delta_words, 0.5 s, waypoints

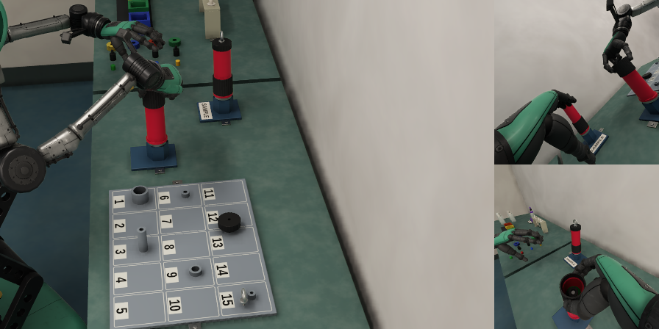R -227 991 1723, -37 79 48, 79 0 61, 46, tips 17 15 124, 24 77 125, 7 76 125, -10 43 56, -22 42 51. L -279 1027 1958, 64 70 -32, -63 71 31, 96, tips 15 12 123, 21 -106 124, 4 -106 125, -12 -107 122, -28 -104 102. Base. Camera 1184, 0 58 82, 100 0 0

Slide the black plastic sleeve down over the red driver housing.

R down 21 tipnear 1 close 15t500545483i497476494m499477493r500499500l501499501 L right 1 down 1 tipaway 0 B500500500
